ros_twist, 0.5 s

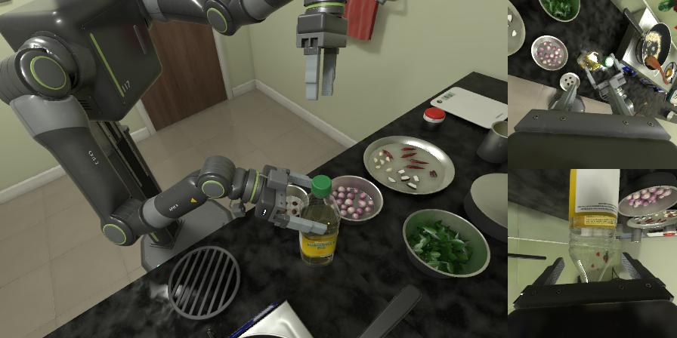R 647 -291 204, 93 6 -37, -11 99 -13, 110. L 640 -169 389, 0 -42 -91, -38 -84 39, 60. Camera 643 -629 664, -22 66 -72, 97 20 -12

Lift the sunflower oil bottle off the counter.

right_twist: {linear: {x: 0.008, y: -0.002, z: -0.097}, angular: {x: 0.19, y: -0.03, z: 0.18}}
right_gripper: {position: 0.110}
left_twist: {linear: {x: 0.000, y: 0.000, z: 0.000}, angular: {x: 0.00, y: 0.00, z: 0.00}}
left_gripper: {position: 0.060}
